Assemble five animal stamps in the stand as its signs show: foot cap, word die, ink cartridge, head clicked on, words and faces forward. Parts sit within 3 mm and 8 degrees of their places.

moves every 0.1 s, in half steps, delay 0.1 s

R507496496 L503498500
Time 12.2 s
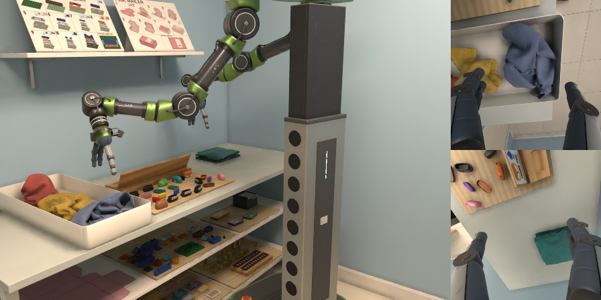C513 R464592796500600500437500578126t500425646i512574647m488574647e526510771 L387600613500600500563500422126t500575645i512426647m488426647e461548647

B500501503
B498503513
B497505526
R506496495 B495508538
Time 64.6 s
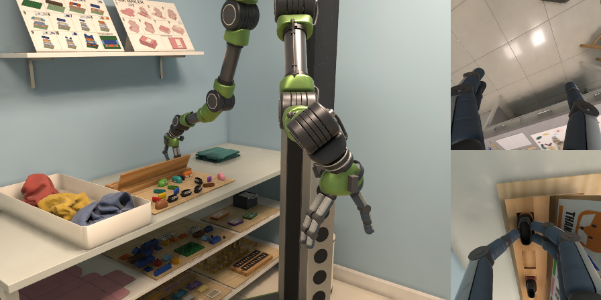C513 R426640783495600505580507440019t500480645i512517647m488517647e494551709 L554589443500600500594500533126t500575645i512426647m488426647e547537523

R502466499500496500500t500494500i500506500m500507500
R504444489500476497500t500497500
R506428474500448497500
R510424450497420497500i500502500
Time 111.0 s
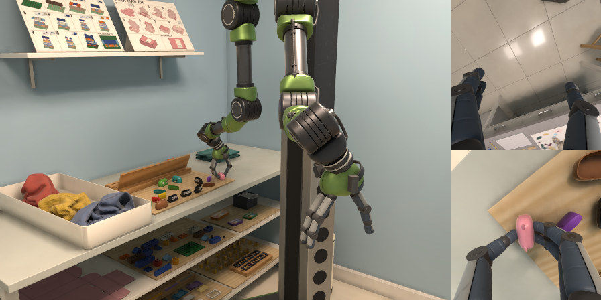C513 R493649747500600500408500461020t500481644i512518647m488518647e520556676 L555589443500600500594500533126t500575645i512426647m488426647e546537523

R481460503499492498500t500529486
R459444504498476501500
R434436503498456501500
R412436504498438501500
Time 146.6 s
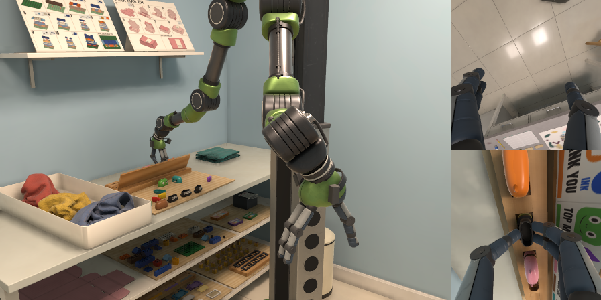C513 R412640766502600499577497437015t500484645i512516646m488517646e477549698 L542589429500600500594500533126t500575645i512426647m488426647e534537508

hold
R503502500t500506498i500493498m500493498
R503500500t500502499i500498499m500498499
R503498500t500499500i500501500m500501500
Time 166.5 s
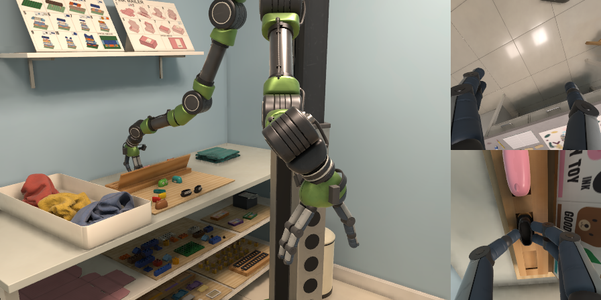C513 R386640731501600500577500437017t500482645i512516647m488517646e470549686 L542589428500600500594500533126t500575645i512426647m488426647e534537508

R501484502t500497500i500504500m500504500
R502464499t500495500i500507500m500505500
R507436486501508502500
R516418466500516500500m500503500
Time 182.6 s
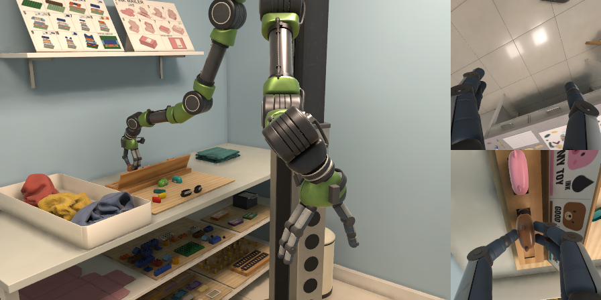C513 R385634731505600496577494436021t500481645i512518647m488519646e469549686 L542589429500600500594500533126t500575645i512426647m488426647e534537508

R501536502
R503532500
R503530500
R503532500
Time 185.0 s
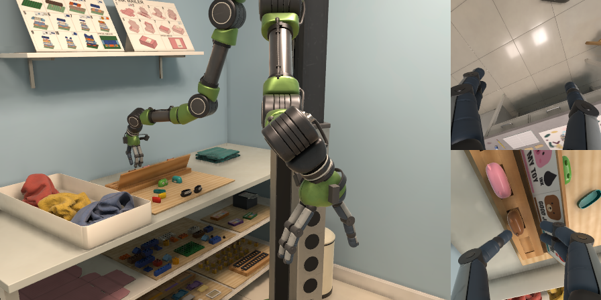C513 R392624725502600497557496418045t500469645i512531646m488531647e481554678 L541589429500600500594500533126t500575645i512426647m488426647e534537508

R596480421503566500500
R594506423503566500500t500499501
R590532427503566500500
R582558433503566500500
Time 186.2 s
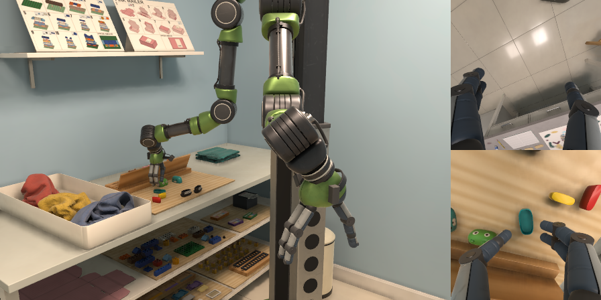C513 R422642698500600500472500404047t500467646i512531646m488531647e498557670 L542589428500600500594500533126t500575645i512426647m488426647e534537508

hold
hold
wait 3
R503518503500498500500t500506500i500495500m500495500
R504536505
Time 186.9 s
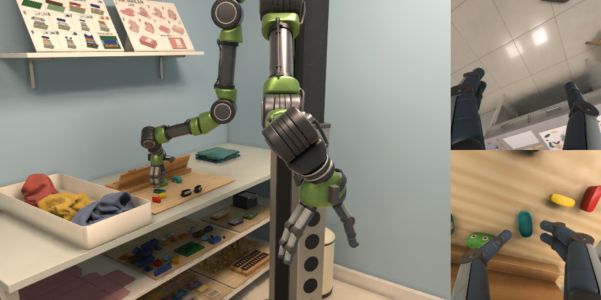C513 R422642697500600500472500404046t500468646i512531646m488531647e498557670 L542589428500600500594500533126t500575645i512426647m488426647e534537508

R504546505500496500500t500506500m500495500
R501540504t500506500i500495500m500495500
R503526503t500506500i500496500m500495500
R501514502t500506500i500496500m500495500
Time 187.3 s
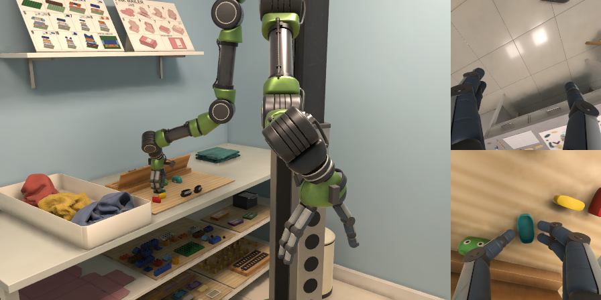C513 R423649698500600500474500403032t500476646i512525646m488525647e495556670 L542589428500600500594500533126t500575645i512426647m488426647e534537508

Rt500506500i500496500m500495500
Rt500503500i500496500m500495500
Rt500500499i500496500m500500499
Rt500505498i500499500m500498499
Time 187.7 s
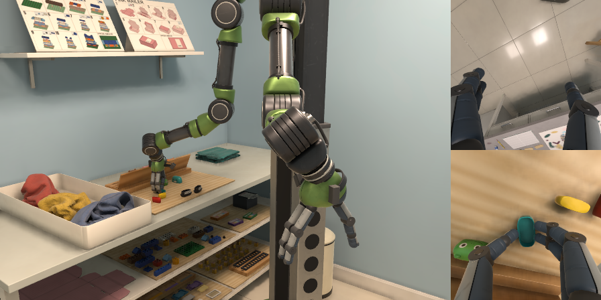C513 R423650698500600500474500403025t500479646i512521647m488521647e495556670 L542589428500600500594500533126t500575645i512426647m488426647e534537508

Rt500508497i500497499m500495498
Rt500511496i500495498m500492498
R500492503t500510497i500494498
R498476504
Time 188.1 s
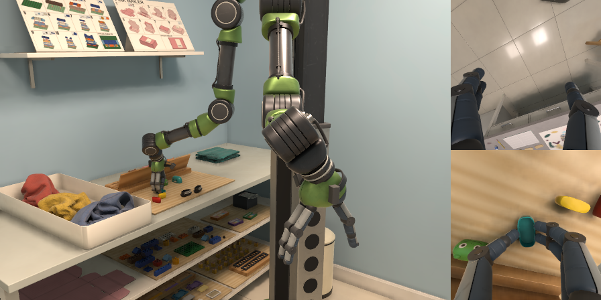C513 R423649698500600500474500403024t500481645i512522646m488521646e495556670 L542589428500600500594500533126t500575645i512426647m488426647e534537508

R491452505500492500500
R481428508500480500500
R465410511500464500500
R448400516497450500500
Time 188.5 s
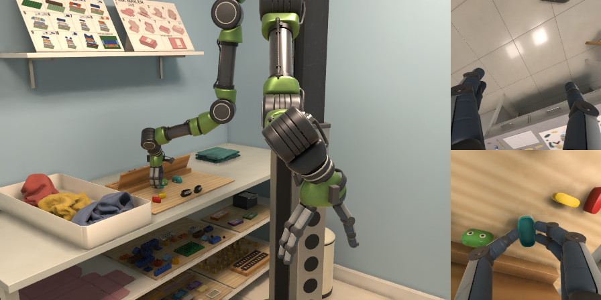C513 R420640698500600500483500402023t500481645i512522646m488522647e498557670 L542589428500600500594500533126t500575645i512426647m488426647e534537508

R429398521497440500500
R413404527497434500500
R401420532500432500500
R390440538500432500500
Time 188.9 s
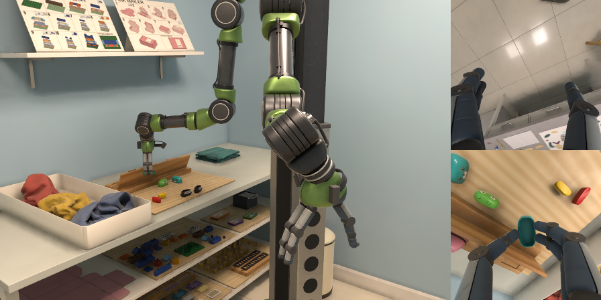C513 R407625702501600499517498401023t500481645i512522646m488522647e494556671 L542589428500600500594500533126t500575645i512426647m488426647e534537508

R383468541500432500500
R381496546498434501500
R384528543498434501500
R392554539498434501500
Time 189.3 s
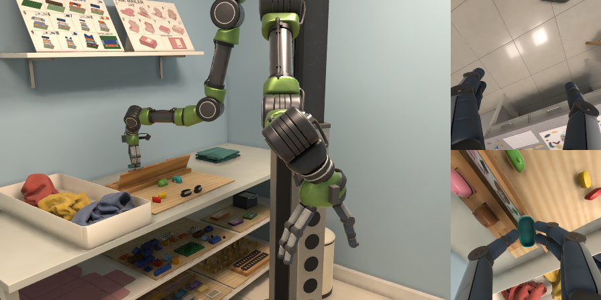C513 R388622709502600498552498414023t500481645i512522646m488522647e480554675 L542589428500600500594500533126t500575645i512426647m488426647e534537508

R404570532498436501500
R421574528498444501500
R443564519500458503500
R465546511
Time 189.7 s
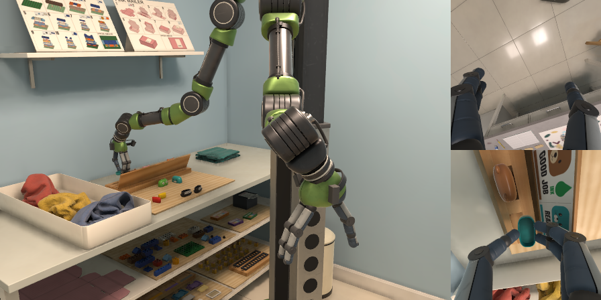C513 R374633713503600498576497435023t500481645i512522646m488522647e465548680 L541589429500600500594500533126t500575645i512426647m488426647e534537508

R484528506
R494514502
hold
hold
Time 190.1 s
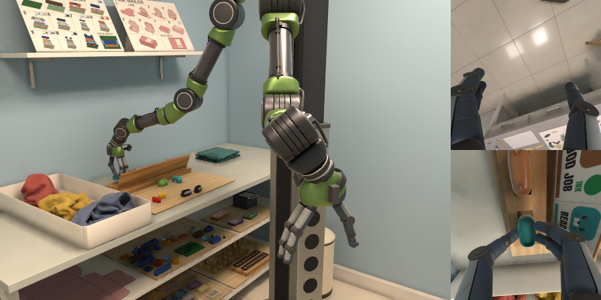C513 R372637714502600499579498439023t500481645i512522646m488522647e461546682 L542589429500600500594500533126t500575645i512426647m488426647e534537508

R501500502
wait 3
R501512502t500508498i500493498
R501524502
R501530502
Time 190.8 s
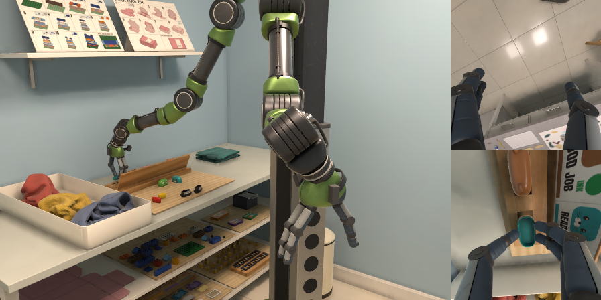C513 R372638714501600499579498439024t500481645i512522646m488521647e460545682 L542589429500600500594500533126t500575645i512426647m488426647e534537508

R500528503
R501520502
R501514502
hold
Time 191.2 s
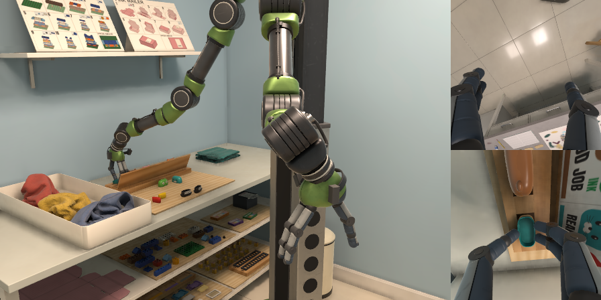C513 R372642714502600498579498439024t500481646i512521646m488521647e457544683 L541589429500600500594500533126t500575645i512426647m488426647e534537508

hold
hold
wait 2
R501500502t500506498i500495498m500494498
R501502502t500502499i500498499m500498499
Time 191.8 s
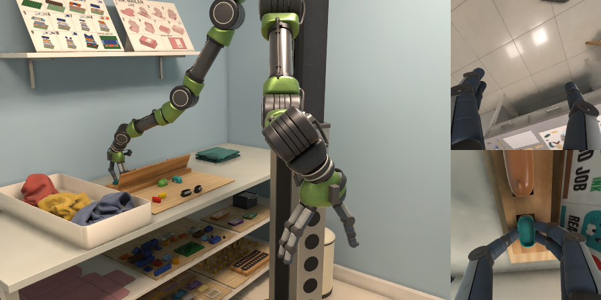C513 R372643714502600499579498439024t500481646i512521646m488521647e457543683 L542589429500600500594500533126t500575645i512426647m488426647e534537508

Rt500499500i500501500m500501500
R503498503t500498500i500502500m500502500
R503482503t500497500i500504500m500503500
R504464502500502500500t500496500i500505500m500504500
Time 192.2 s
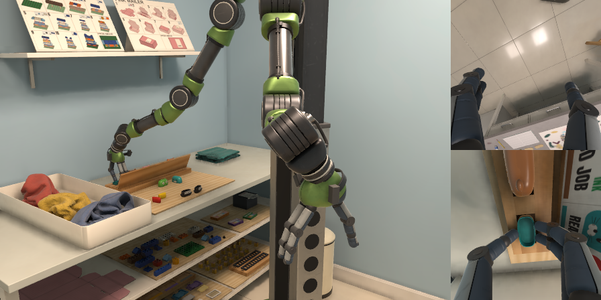C513 R372643714502600499579498439027t500479646i512523646m488523647e457544683 L542589429500600500594500533126t500575645i512426647m488426647e534537508

R511438501500520500500t500493500i500505500m500505500
R524420501499542498500i500502500m500503500
R548414498499566498500
R571416500499582498500
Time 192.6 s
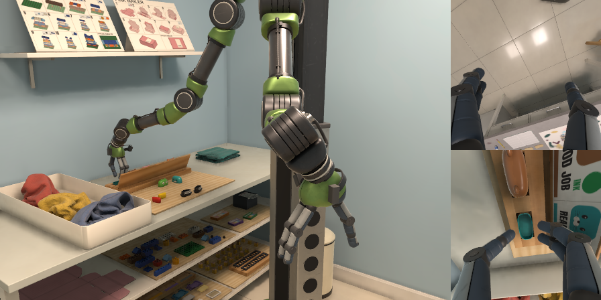C513 R374634714502600498571497429038t500472646i512528646m488527647e465548680 L542589429500600500594500533126t500575645i512426647m488426647e534537508

R592430498500594500500
R607446496500598500500
R617466493500600500500
R622484489499600498500
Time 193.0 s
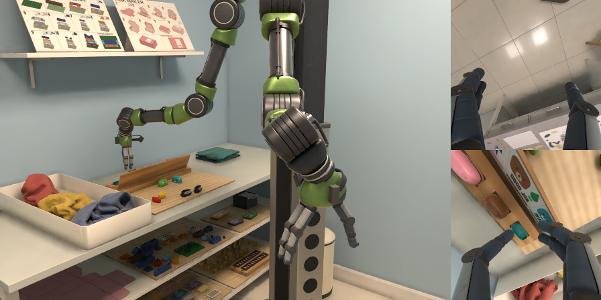C513 R388623713500600497528497404039t500471646i512527646m488527647e477553676 L542589429500600500594500533126t500575645i512426647m488426647e534537508

R623500487500600497500
R623514485500600497500
R622524483500600497500
R619532483499600498500
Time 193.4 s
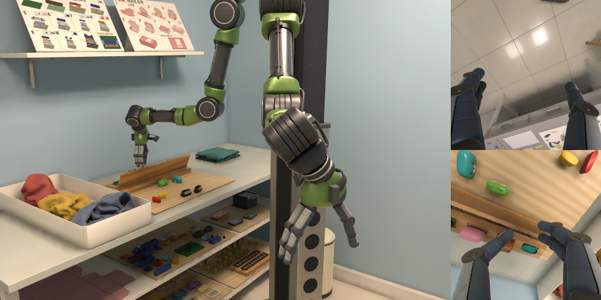C513 R407622710498600497473497404039t500471646i512527646m488527647e488555673 L542589428500600500594500533126t500575645i512426647m488426647e534537508

R618536481499600498500
R618538481499600498500
R618536481499600498500
R619536483500600500500
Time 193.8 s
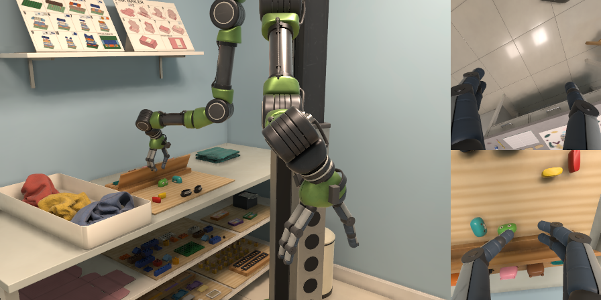C513 R426628706496600498427496432039t500471646i512527646m488527647e497556671 L542589428500600500594500533126t500575645i512426647m488426647e534537508

R621532482498598501500
R621530482500596503500
R621528482501598504500
R619530483501596504500
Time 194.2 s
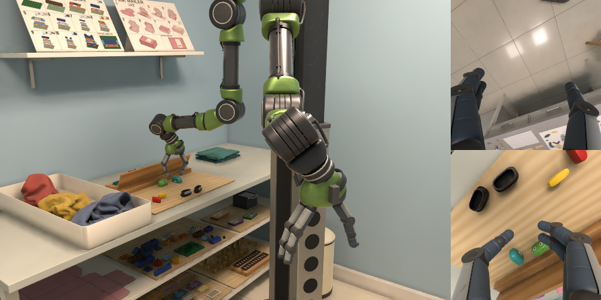C513 R444633703494600500402494480039t500471646i512527646m488527647e509556666 L542589428500600500594500533126t500575645i512426647m488426647e534537508

R611528482500590503500
R596526484499576498500
R573522488496552495500
R550516494
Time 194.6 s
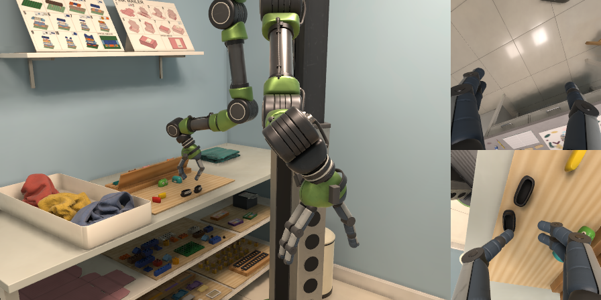C513 R462637700494600503404493528039t500471646i512527646m488527647e518555659 L542589428500600500594500533126t500575645i512426647m488426647e534537508

R527510498
R513504500
hold
hold
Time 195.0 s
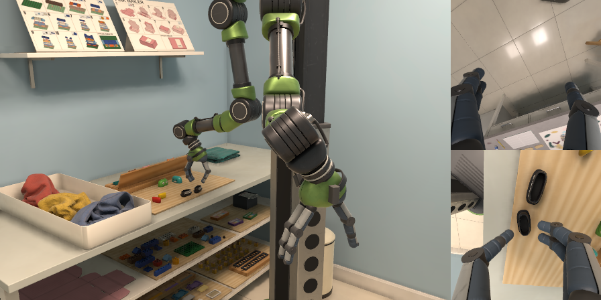C513 R466639699496600502406495535039t500471646i512527646m488527647e519554658 L542589428500600500594500533126t500575645i512426647m488426647e534537508

hold
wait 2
R503520503499500496500t500506500i500496500m500495500
R503540503496500493500
R503548503496500493500t500506500i500496500m500495500
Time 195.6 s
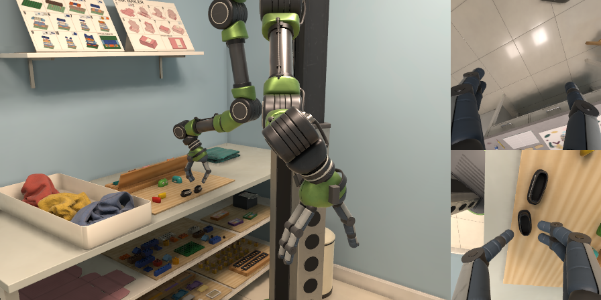C513 R466640699497600502406496535035t500474646i512526646m488525647e518555659 L542589428500600500594500533126t500575645i512426647m488426647e534537508

R500542503496502493500t500506500i500496500m500495500
R500526503t500506500i500496500m500495500
R500514503t500506500i500496500m500495500
Rt500506500i500496500m500495500
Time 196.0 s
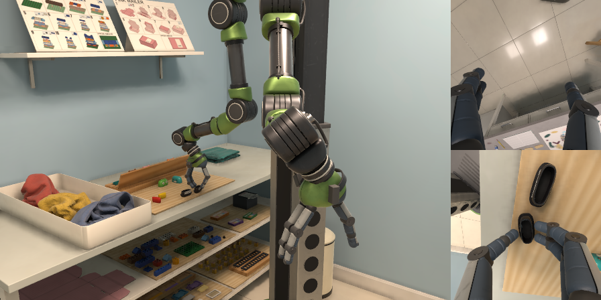C513 R466646699501600500407500536022t500481646i512521646m488520647e515556661 L542589429500600500594500533126t500575645i512426647m488426647e534537508

Rt500506500i500496501m500495500
Rt500500499i500496501m500500499
Rt500503498i500499499m500497499
Rt500508497i500496498m500494498
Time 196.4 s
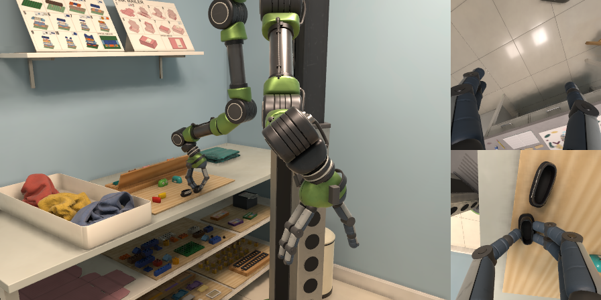C513 R466647699501600500407500536018t500483646i512518647m488518647e515556661 L542589428500600500594500533126t500575645i512426647m488426647e534537508

Rt500512495i500494497m500491497
R500492503t500512495i500492497m500491497
R497478503500498503500t500511496
R484460506502486506500m500490497
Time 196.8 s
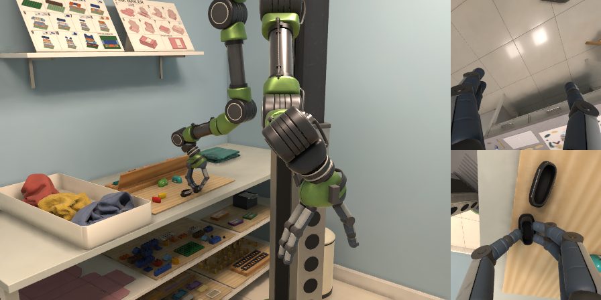C513 R466646699501600500407500536015t500486645i512519646m488518647e515555661 L542589429500600500594500533126t500575645i512426647m488426647e534537508

R464444510506466510500t500510497
R438438516506442510500
R417438520504420507500
R402444523501408502500
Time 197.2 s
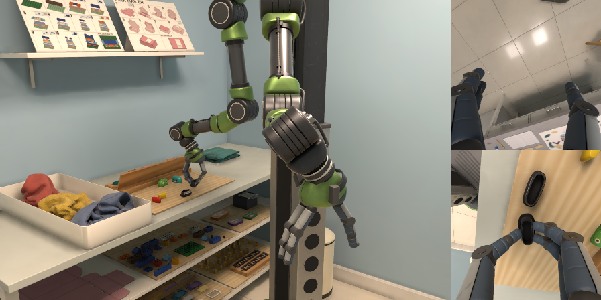C513 R460638700496600503401495516015t500485645i512518646m488518647e516555662 L542589428500600500594500533126t500575645i512426647m488426647e534537508

R392448524500404494500
R389452523499404490500
R387454525499404490500
R387456525499402493500
